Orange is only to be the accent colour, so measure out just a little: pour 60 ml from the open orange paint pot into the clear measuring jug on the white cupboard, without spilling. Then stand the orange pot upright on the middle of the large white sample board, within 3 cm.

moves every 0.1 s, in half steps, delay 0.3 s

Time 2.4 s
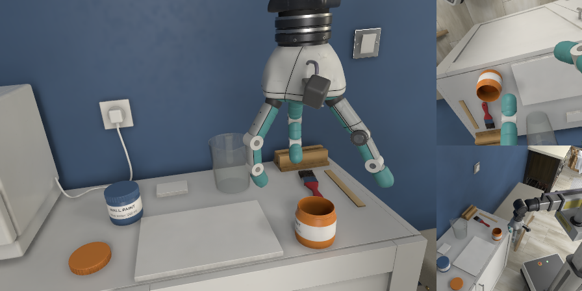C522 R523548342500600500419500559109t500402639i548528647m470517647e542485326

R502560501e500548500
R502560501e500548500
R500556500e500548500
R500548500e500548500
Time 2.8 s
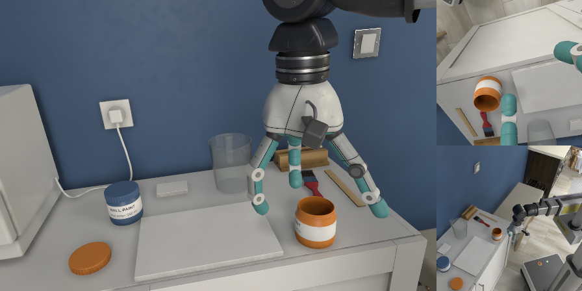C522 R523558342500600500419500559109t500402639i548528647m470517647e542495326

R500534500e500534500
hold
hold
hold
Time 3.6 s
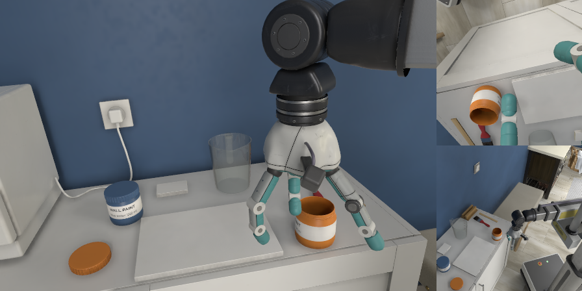C522 R523568342500600500419500559109t500402639i548528647m470517647e542507326

R526496534488518521500
R531492539486522525500
R533488542487524527500
R534484545487526527500
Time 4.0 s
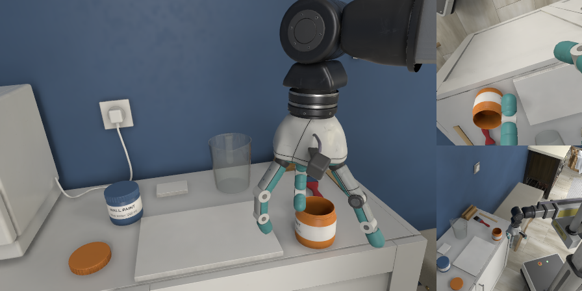C522 R525568346491600495424496565109t500402639i548528647m470517647e548507330

R536482546489528528500
R537478548490528531500
R539476549491528529500
R541472550493528530500
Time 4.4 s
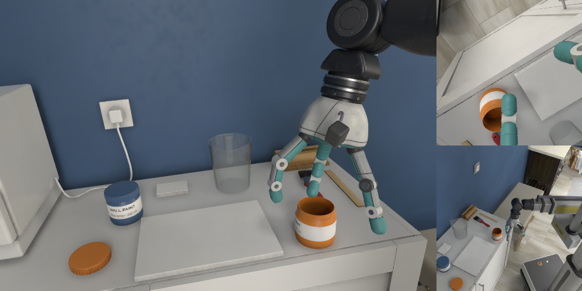C522 R532565354472595490438490578109t500402639i548528647m470517647e562507339

R543470549493528530500
R546468548495528529500
R550466550495528529500
R551462551497528530500
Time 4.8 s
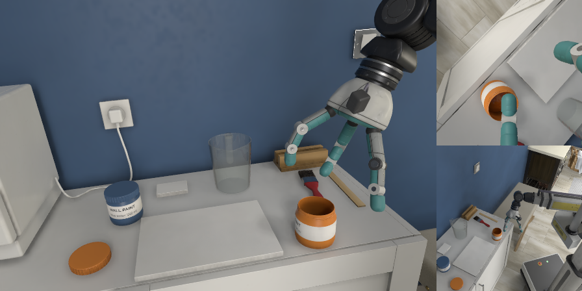C522 R539560364450586492458484589109t500402639i548528647m470517647e579507346

R554460550497528530500
R557458549500530529500
R559458548500530529500
R560458546501528527500
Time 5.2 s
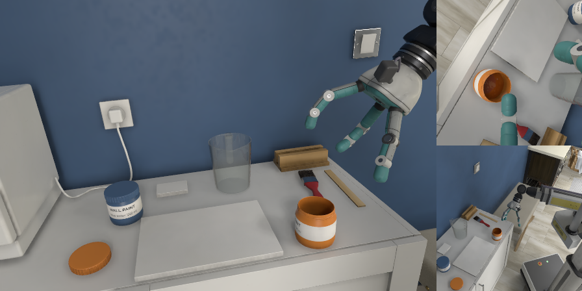C522 R549552375433574501480480596109t500402639i548528647m470517647e596507350

R555464539501524522500
R545470530500520518500
R533478520500514513500
R520486514500508509500
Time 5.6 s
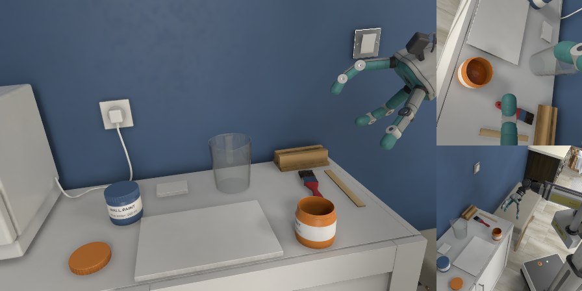C522 R559544383422561513500479598109t500402639i548528647m470517647e611507350

R510494507501504503500
hold
hold
R498500499500500500500
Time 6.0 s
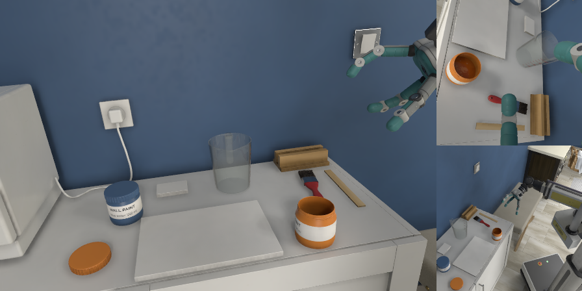C522 R567539389418553522513480597109t500402639i548528647m470517647e619507350

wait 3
R500504500
R500512500e500512500
R500522500e500522500
R500532500e500532500
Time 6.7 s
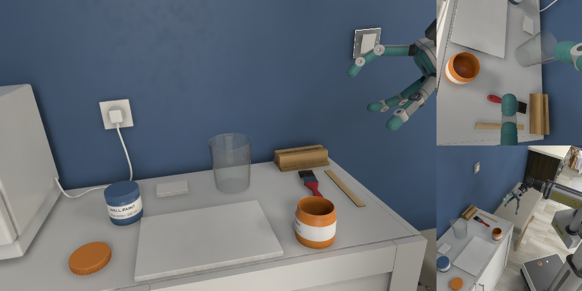C522 R567539389418553523514479597109t500402639i548528647m470517647e619507350

R500542500e500540500
R500550500e500546500
R500556500e497548501
R500560500e497548501
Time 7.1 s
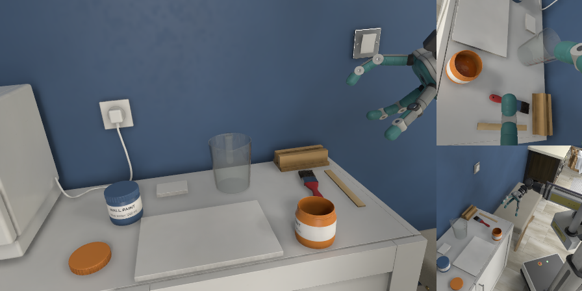C522 R566544389418553523514479597109t500402639i548528647m470517647e619511350

R500558500e497548501
R502554501e500548500
R503554499e500548500
R501554498e500548500
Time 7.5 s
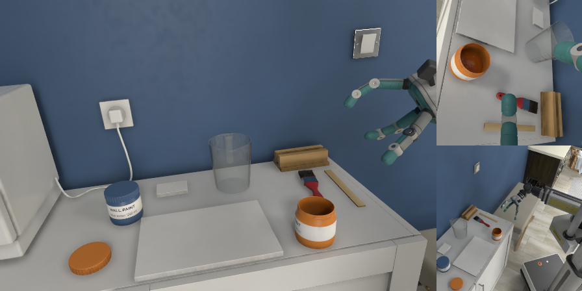C522 R566555389419554523513480597109t500402639i548528647m470517647e619520350

R500554500e498548499
R500552500e500548500
R500552500e500548500
R500552500e500548500
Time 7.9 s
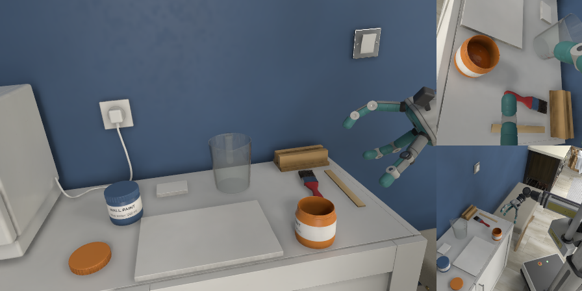C522 R567564388419555523513480597109t500402639i548528647m470517647e619530350

R500554500e500548500
R500554500e500548500
R500556500e498548499
R500554500e500548500
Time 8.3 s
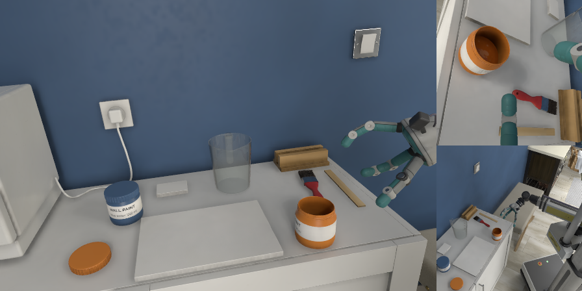C522 R567574389419554523513480597109t500402639i548528647m470517647e619540350

R500554500e500548500
R500552500e500548500
R500552500e500548500
R500552500e500548500
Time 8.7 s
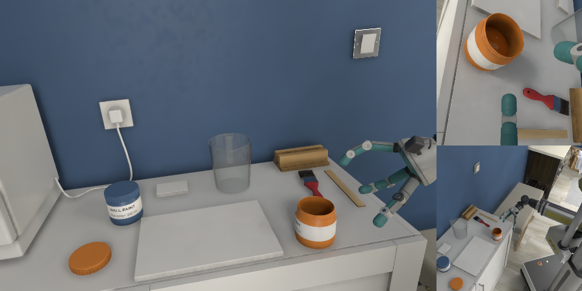C522 R567585389419555523513480597109t500402639i548528647m470517647e619550350

R500552500e500548500
R500554500e500548500
R500552500e500548500
R501546498e503548499
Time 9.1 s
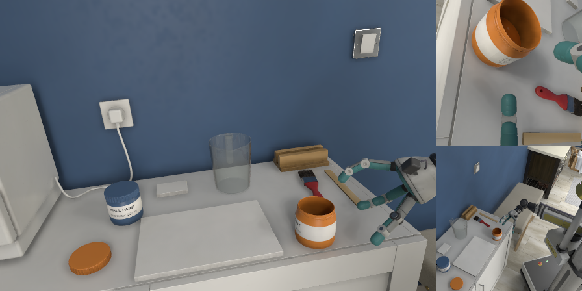C522 R566595389419554523513480597109t500402639i548528647m470517647e619560350

R503538499e504544497
R500526500e503530499
R500514500e500516500
R500504500
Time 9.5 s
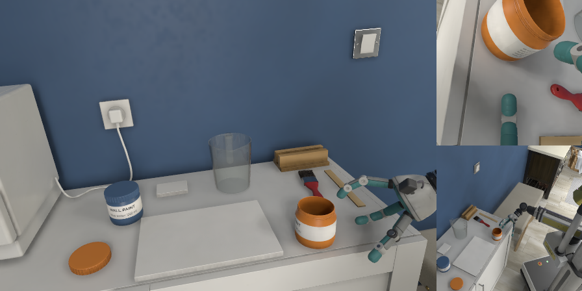C522 R567605388419554523514479597109t500402639i548528647m470517647e619570350

hold
hold
R498500508
R494500517
R482500529
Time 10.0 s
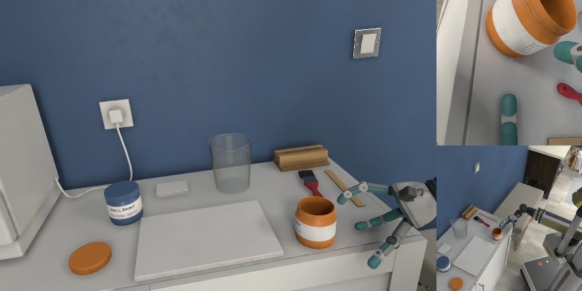C522 R567607389418553523514479597109t500402639i548528647m470517647e619575350

R468500536
R455500534
R447500528
R445500518
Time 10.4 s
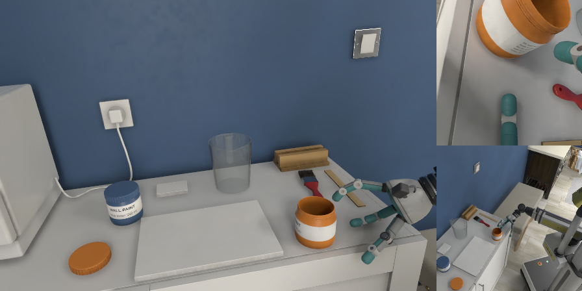C522 R564607393418553523514479597109t500402639i548528647m470517647e618575353

R449500514
R459498507
R466498502
R478500496
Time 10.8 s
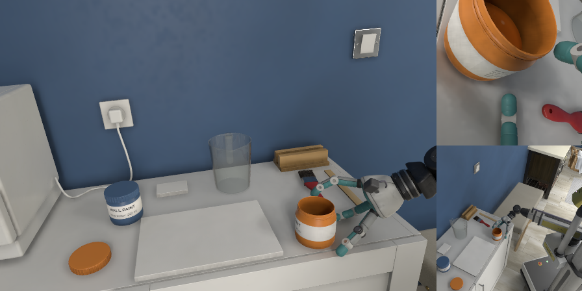C522 R554607398418553523514479597109t500402639i548528647m470517647e610575359

R487500494
hold
R498498499
hold
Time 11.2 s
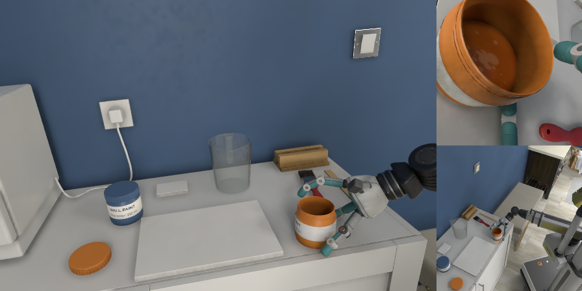C522 R548607398418553523514479597109t500402639i548528647m470517647e604575360

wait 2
Rt500512505i487492500m506497502
Rt500515508i490494502
Rt500518508i491495501
Rt500516506i492495501m506497501
Rt500512503i491495500m506497501
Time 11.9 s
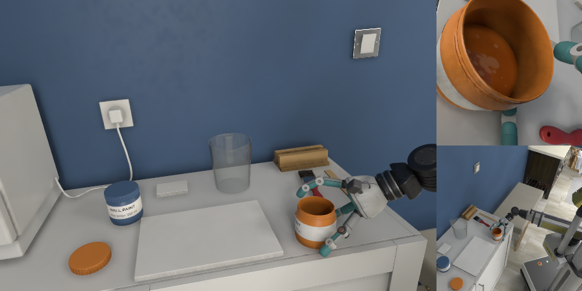C522 R547607398418553523514479597109t500402639i548528647m470517647e603575360

Rt500512503i491495500m506496501
Rt500516503i491494500m505494501
Rt500520503i490493499m504492500
Rt500519503i490492499m505489499
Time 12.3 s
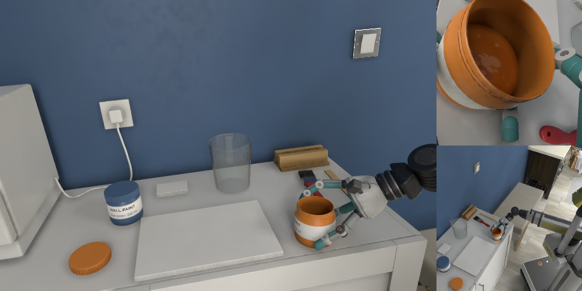C522 R547607398418553523514479597081t500423648i535521648m476516650e603575360

Rt500516503m505487498
Ri490489498
hold
hold
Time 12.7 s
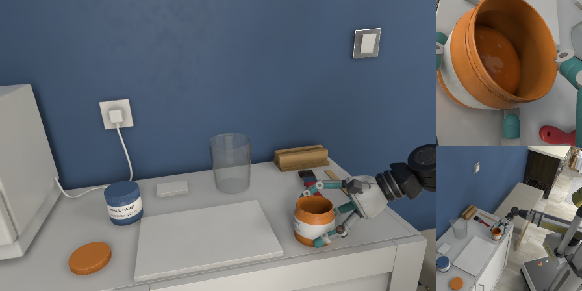C522 R547607398418553523514479597078t500429649i535523650m477518653e603575359

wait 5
R500498500
R500492500e500494500
R500484500e500484500
R500474500e500474500
R500464500e500466500
R500454500e503458499
R501448498e503452499
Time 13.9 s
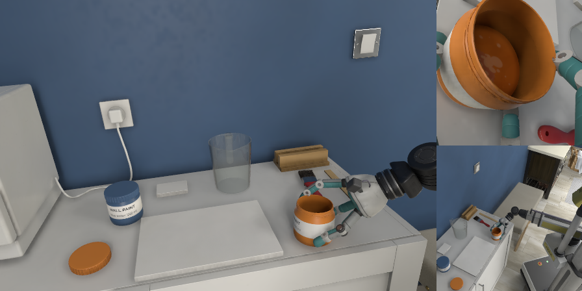C522 R547606398418553523514479597078t500428649i533522650m476516653e603573359

R503442499e504452497
R503438499e505452498
R500440500e503452499
R500442500e501452498
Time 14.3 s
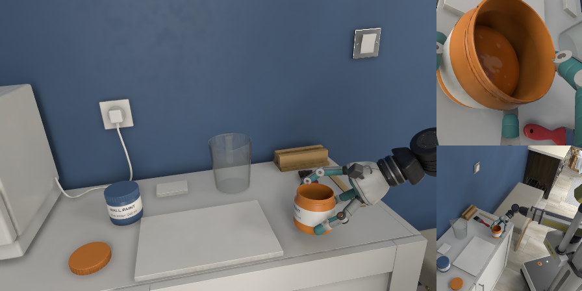C522 R547598398418553523514479597078t500428649i533522650m476516653e603565360

R500446500e500452500
R500448500e500452500
R500448500e500452500
R500444500e503452499
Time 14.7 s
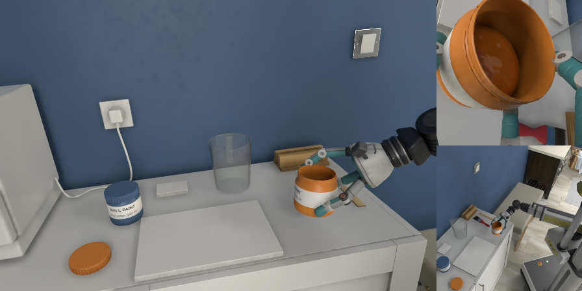C522 R547587398417551523514479597078t500428649i533522650m476516653e604555359

R501446498e503452499
R501446498e501452498
R500446500e500452500
R502446501e502452501
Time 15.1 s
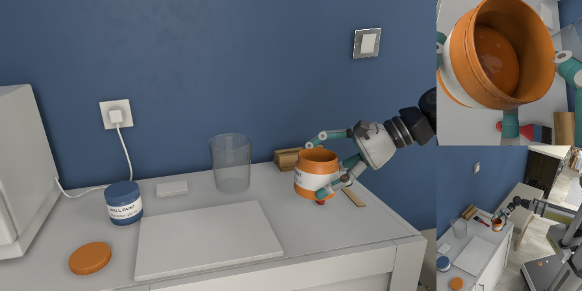C522 R547577398417551523514479597078t500428649i533522650m476516653e604545359

R500446500e502452501
R501446498e500452500
R500444500e501452498
R500446500e502452501
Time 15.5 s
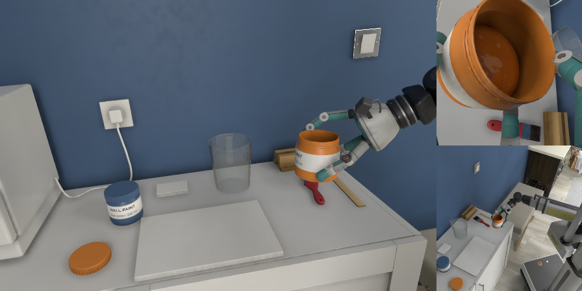C522 R547567398417552523514479597078t500428649i533522650m476516653e604535359

R500444500e502452501
R501444498e503452499
R503446499e503452499
R500446500e500452500
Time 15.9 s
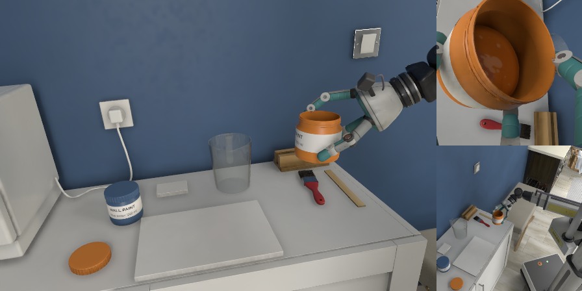C522 R547557398417551523514479597078t500428649i533522650m476516653e604525359

R500446500e500452500
R500444500e500452500
R501448498e500452500
R500454500e497452501
